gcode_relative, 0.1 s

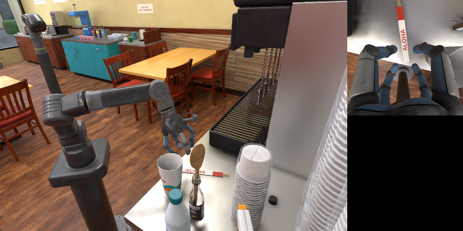R 522 -297 112, 28 -22 -93, -93 -30 -21, 53, tips 0 -35 147, 34 0 146, 0 35 147, -35 0 146. Camera 410 -949 633, 11 87 -49, 99 -16 -6

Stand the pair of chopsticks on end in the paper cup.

G91 G1 X-3.6 Y-1.3 Z-15.5 A2.6 B3.5 C1.6 S53.3
